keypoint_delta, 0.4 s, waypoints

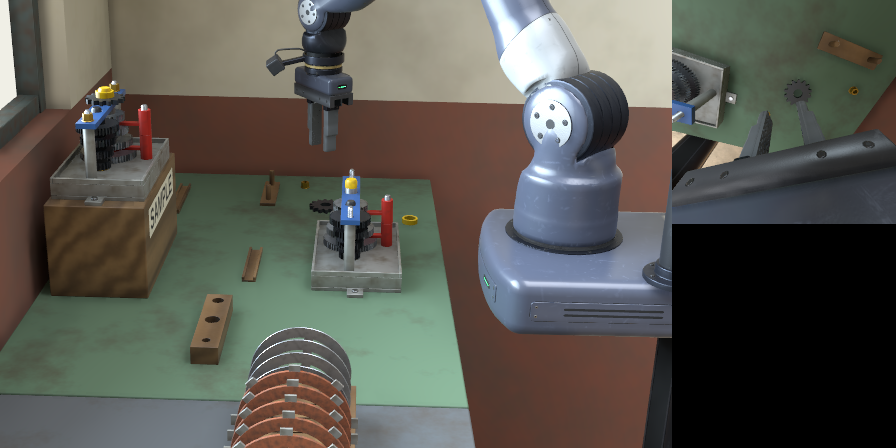R -13 534 1776, 0 100 0, -56 0 83, 34. Camera 669, 1 36 93, 100 -2 0

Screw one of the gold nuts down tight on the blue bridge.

R473566621476500492526499511
